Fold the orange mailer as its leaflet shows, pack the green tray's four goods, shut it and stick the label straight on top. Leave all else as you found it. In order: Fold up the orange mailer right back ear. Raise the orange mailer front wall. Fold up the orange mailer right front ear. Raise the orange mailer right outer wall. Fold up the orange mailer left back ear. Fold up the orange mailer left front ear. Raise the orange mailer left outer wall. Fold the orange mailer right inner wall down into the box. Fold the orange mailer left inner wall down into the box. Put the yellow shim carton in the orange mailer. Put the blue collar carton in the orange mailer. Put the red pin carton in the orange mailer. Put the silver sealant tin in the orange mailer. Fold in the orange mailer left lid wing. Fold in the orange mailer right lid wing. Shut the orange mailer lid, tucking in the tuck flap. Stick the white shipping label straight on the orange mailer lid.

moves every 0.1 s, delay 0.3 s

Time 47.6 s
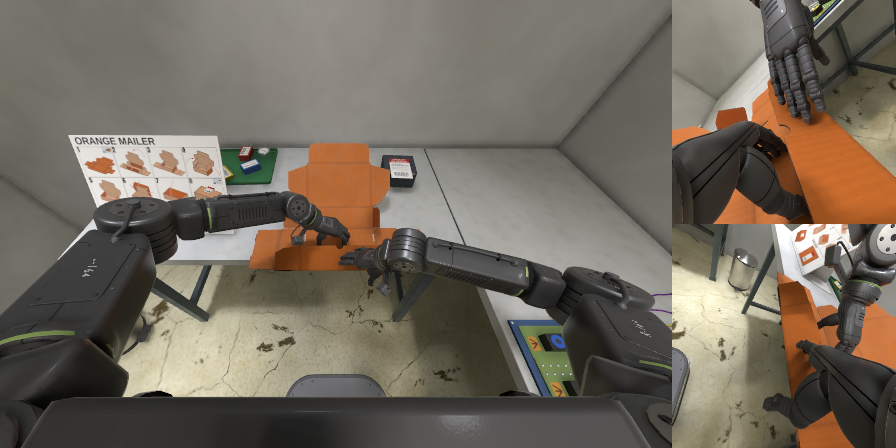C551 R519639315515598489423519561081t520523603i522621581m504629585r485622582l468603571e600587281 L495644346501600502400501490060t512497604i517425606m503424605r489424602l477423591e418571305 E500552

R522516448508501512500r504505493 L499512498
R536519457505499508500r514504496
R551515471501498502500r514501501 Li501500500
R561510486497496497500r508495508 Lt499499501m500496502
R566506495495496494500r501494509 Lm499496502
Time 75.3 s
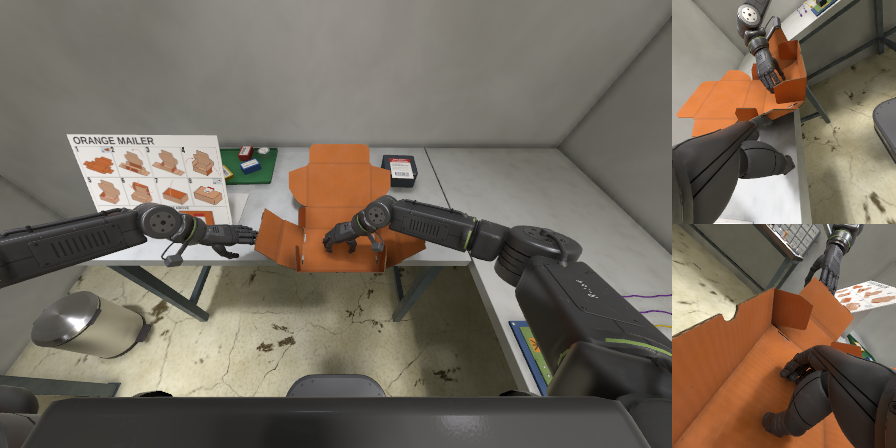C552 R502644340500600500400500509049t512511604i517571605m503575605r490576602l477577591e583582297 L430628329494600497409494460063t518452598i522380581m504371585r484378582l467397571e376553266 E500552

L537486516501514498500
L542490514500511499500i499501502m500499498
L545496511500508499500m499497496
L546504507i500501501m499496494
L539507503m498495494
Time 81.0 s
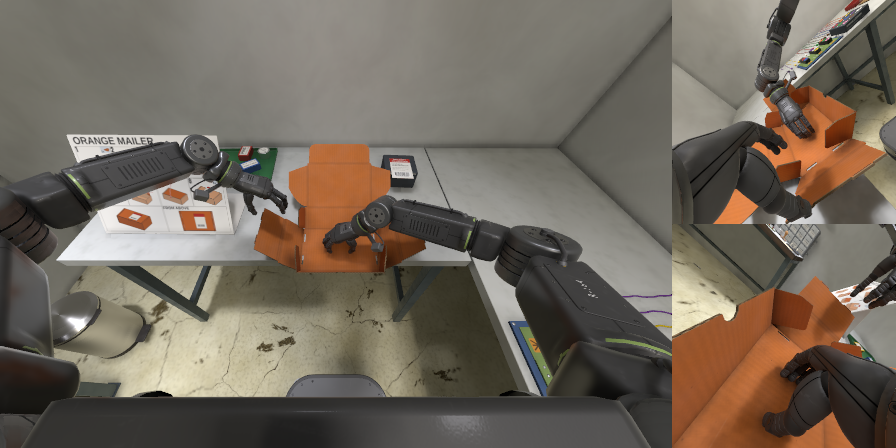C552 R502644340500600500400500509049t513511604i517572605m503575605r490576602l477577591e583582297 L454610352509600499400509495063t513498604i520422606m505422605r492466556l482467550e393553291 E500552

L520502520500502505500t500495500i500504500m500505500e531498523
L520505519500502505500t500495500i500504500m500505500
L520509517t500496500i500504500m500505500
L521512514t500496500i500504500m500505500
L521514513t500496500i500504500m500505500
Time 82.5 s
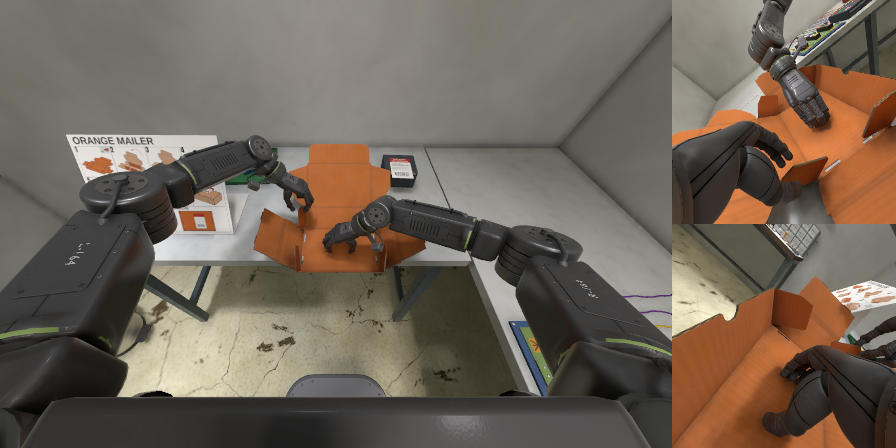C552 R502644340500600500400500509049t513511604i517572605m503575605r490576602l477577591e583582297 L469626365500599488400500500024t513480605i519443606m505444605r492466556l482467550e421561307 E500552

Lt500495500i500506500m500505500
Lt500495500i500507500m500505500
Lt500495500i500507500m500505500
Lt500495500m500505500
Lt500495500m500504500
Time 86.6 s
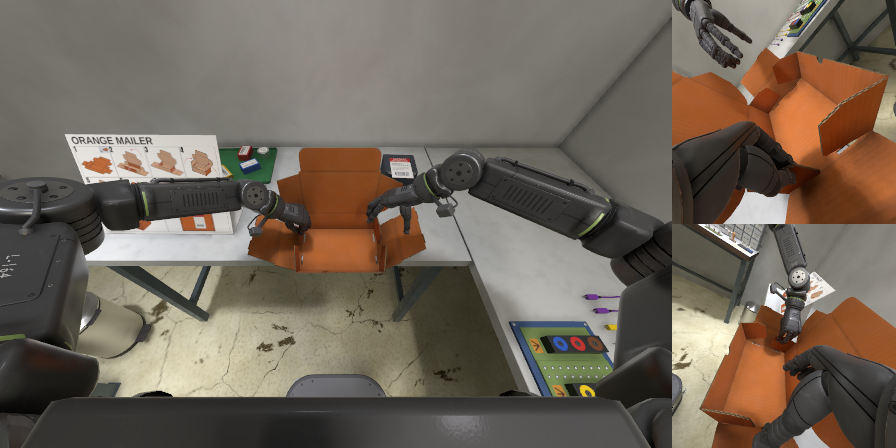C552 R532605335491599486409498542080t513493604i517585606m503586605r490587602l477585587e611562281 L471633349499599514401501490000t511468604i520461605m505458604r492464547l482465543e401556297 E500552

R557504488486521508500
R548510484485521508500
R540515480485521508500
R532523477485521508500
R522529476485519508500
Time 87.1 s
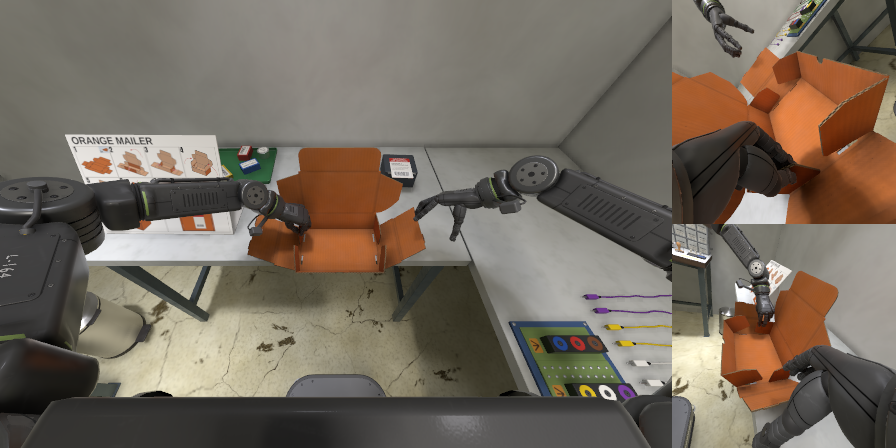C552 R561605331471591471429500570080t513492604i517585606m503586605r490587602l477585587e623558259 L471633349499599514401501490000t512468604i520460605m505458604r492464547l482465543e401556297 E500552

R505539480488515507500
R488545486492510505500
R473541492496506502500
R465530496e494513516
R464511498
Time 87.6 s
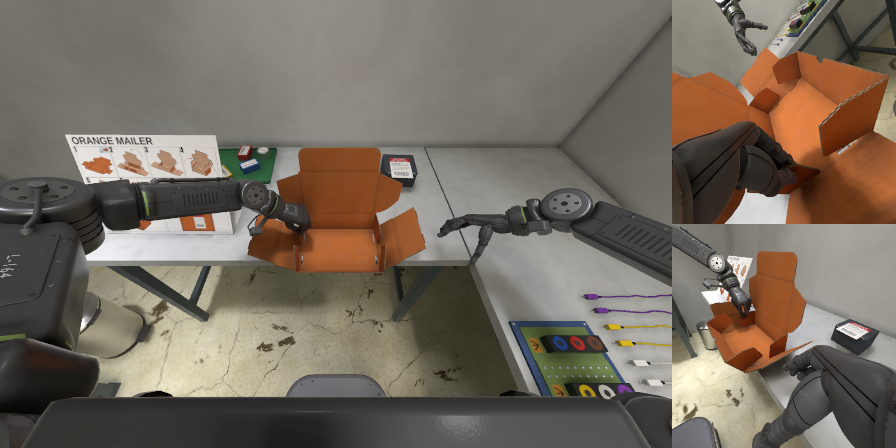C552 R571614323453581464449508585080t513492604i517585606m503586605r490587602l477585587e625557251 L471633350499599514401501490000t512468604i520460605m505458604r492464547l482465543e401556297 E500552

R467494498501501499500
R469484497505505496500
R469481496509508492500 Lt512460471i492522486
R467481495512511490500
R465483495514512490500
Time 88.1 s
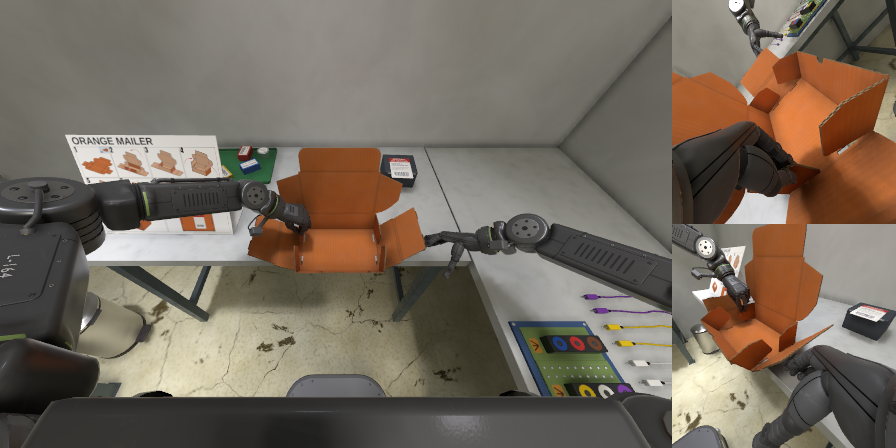C552 R559625321450579464453510588080t513492604i517585606m503586605r490587602l477585587e624561255 L471633349499599514401501490000t512468604i520460605m505458604r492464547l482465543e401556297 E500552

R465486495515512491500
R465490496517511492500 L499501499
R466494497518510493500 L499503498502499501500
R466497497518510493500i501503499 L499505497503499501500
R467499498518510493500 L499506496505500501500
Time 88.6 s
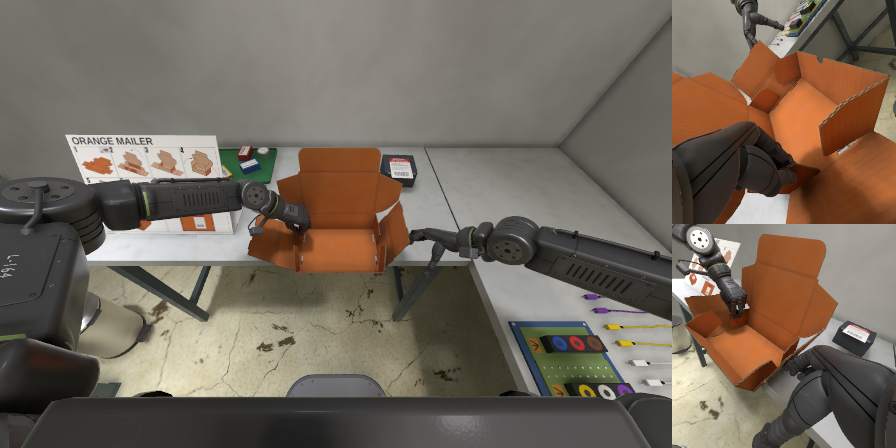C552 R546619320458589484467502594080t513492604i517585606m503586605r490587602l477585587e624559255 L471633350499599514401501490000t512468604i520460605m505458604r492464547l482465543e401556297 E500552

R468500499518510493500e481533525 L500507497505500500500
R473503500517509495500i501504498e482531521 L499508497505500501500
R479505500515507497500 L499508497504500501500
R484508500513505498500i502504498 L499508497503500501500
R487509501512504499500i502505498 Lt513460471m498517490
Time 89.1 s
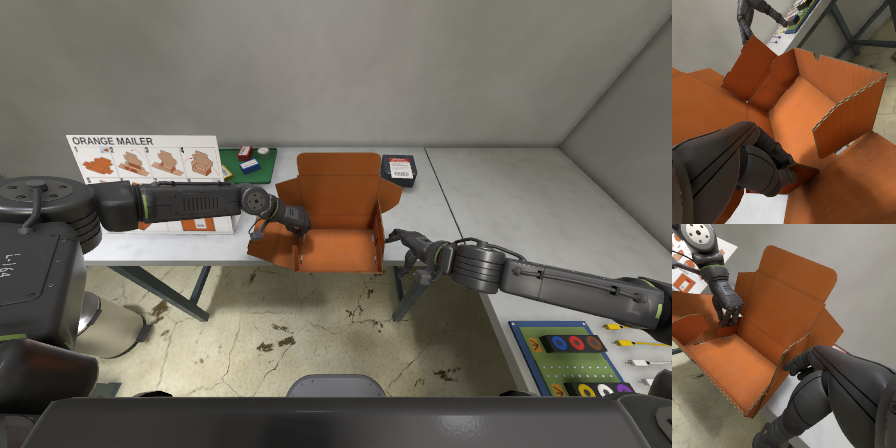C552 R532618320468594512480481596080t513493604i517585606m503586605r490587602l477585587e620569262 L471635349498598519401500489000t512468604i520460605m505458604r492464547l482465543e400556297 E500552

R491508501508502499500i503505498
Ri503505497
R497503500i503506497
Ri503506497
Ri504507497
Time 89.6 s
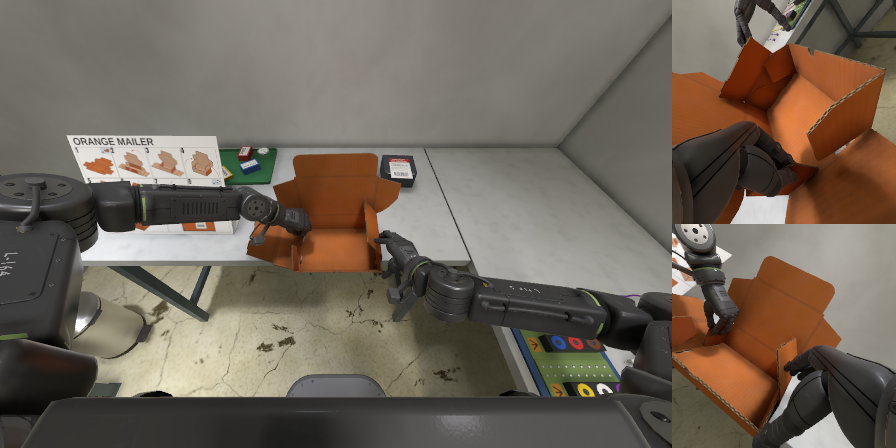C552 R526620321472590533487463592080t513493604i516585606m503586605r490587602l477585587e614580266 L471635349497597523401500489000t513468604i520460605m505458604r492464547l482465543e400555297 E500552

Ri504507496
R498503500503500500500i504508496
R497506499510501501500i504507496
R496509497516503502500i503506496
R496511495519503503500i503505497
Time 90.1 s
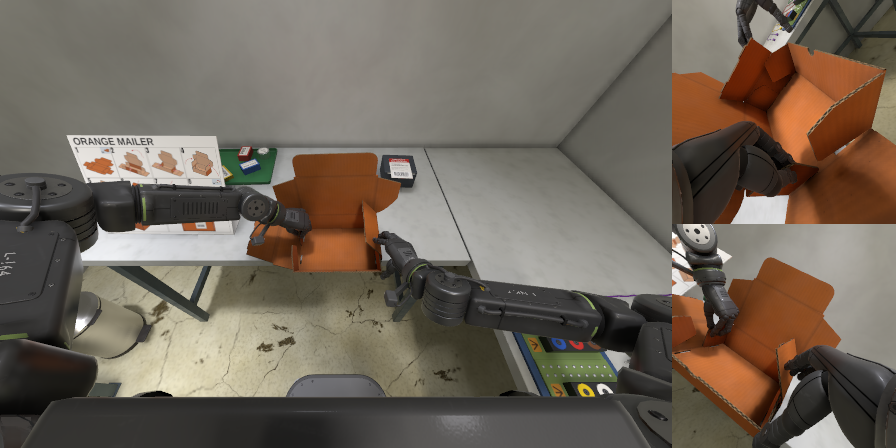C552 R525621320472590534488462592081t513493604i517587605m503586605r490587602l477585587e613580266 L471635349497597523401500489000t513468604i520460605m505458604r492464547l482465543e400555298 E500552

R496511494520503503500i503504497
R495511494520503503500i502503498
R496509497516503503500i502502498
R497506503
R499503510502500500500i502501498
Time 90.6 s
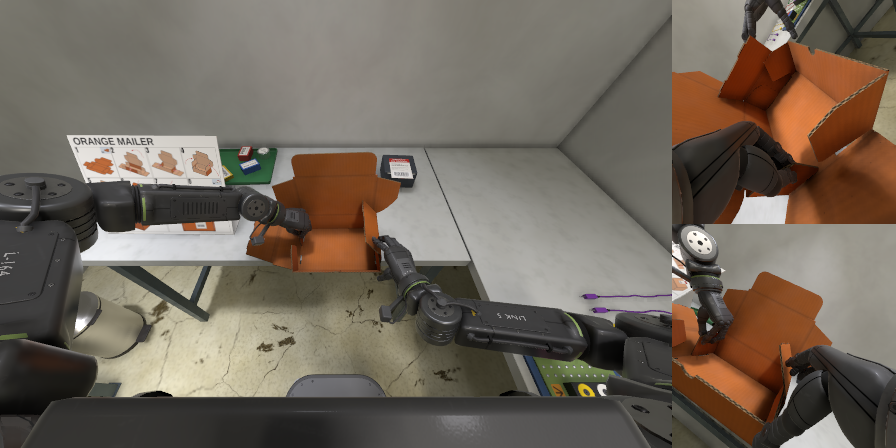C552 R524623320470580553493443582081t513493604i519592603m503586605r490587602l477585587e612587261 L471635349498597523401500489000t513468604i520460605m505458604r492464547l482465543e400555297 E500552

R499501513497499499500
R500500515496499499500i501500499e500494511
R499500515496500499500i501499500
R500500515496500499500i500496502 L498506499
R499499515495500499500i500495503
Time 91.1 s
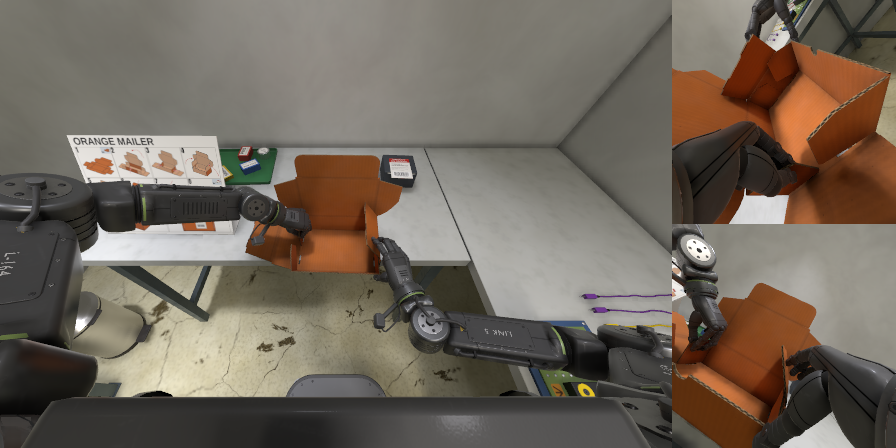C552 R524625322469571563497433574081t513492604i519593602m503586605r490587602l477585587e609592260 L471635349497597523401500489000t513468604i520460605m505458604r492464547l482465543e400555298 E500552

R500499515495500499500i500494503
R499499515495500499500i500495503 Lm498516491
R500499512i500495502
Ri500495502
R499500503t501502501 Li491524485
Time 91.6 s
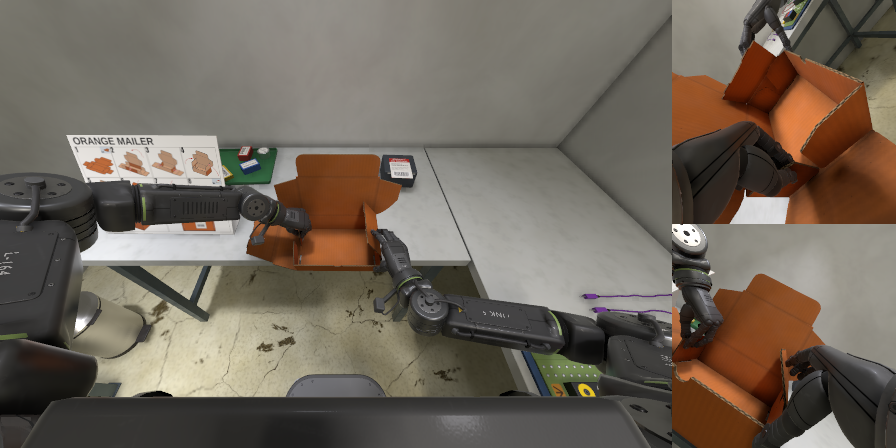C552 R524624328470575558497438578081t512491604i519590603m503586605r490587602l477585587e609590264 L471635349497597523401500489000t513468604i520460605m505458604r492464547l482465543e400555298 E500552

Ri500496501
Ri500496501
Rt500503500
Rt500506501i500496501m500498500r500496500l500497502
Rt500512503i500493502m500496500r500494500l500496502
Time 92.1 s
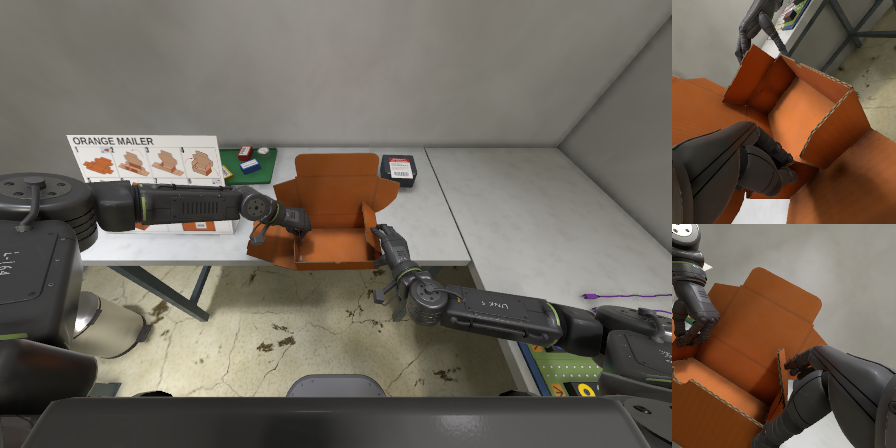C552 R524624331470577556497440580081t513491604i518587605m503586605r490587602l477585587e609589266 L471635349497597523401500489000t513468604i520459605m505459604r492464547l482465543e400555297 E500552

Rt500510503i500494502
Rt500507502i500493501m500496500r500496500l500497501
Rt500502501i500494501m500498500r500496500l500497501
Rt501500500i500496500
R498501501499499500500t500499500m500501500
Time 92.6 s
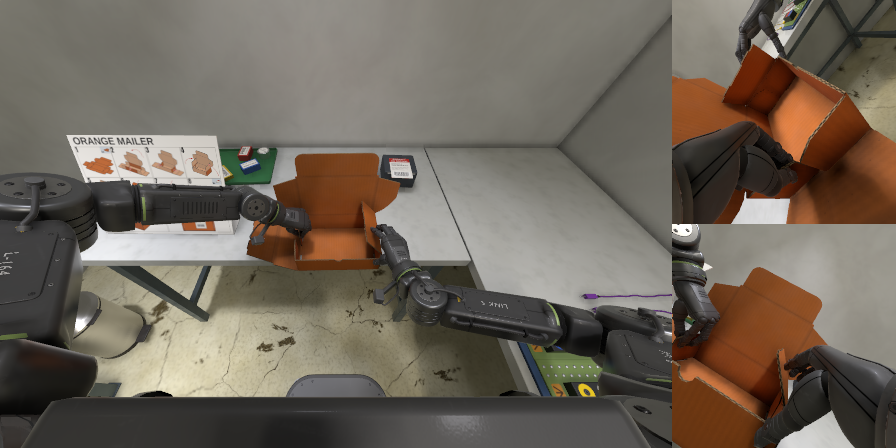C552 R524624331470577557497440580074t512498606i518586605m503583605r490582602l477582589e609589266 L471635349497597523401500489000t513468604i520460605m505459604r492464547l482465543e400555297 E500552

R495502505496496497500t500499500l500499501
R492502509493494494500t500499500
R489504511489493490500t500499500i501497501
R486505510486493488500
R484505507484494486500t500498499i501500500m500504500r500503500l500502499
